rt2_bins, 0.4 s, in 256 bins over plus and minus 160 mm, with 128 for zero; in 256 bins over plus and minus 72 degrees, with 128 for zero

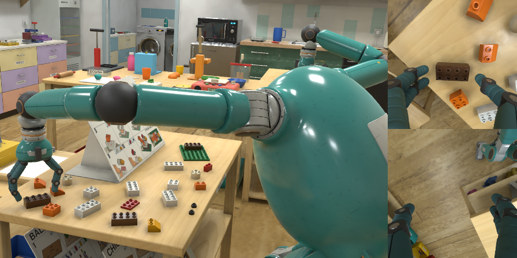R 248 -461 943, 0 1 -100, 0 100 1, 126, tips 0 -75 146, 12 74 147, -12 74 147. L 544 538 761, 1 0 -100, -32 -95 0, 79, tips 0 48 146, 12 -48 147, -12 -48 146. Base. Camera -402 1117 1251, 58 -77 -28, -79 -61 5

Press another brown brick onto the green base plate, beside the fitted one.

0 128 128 128 128 128 128 0 128 128 128 128 128 128 128 128 128 128 128 117 128 128 128 110 128 127 128 128 130 128 128 133 127 128 128 128
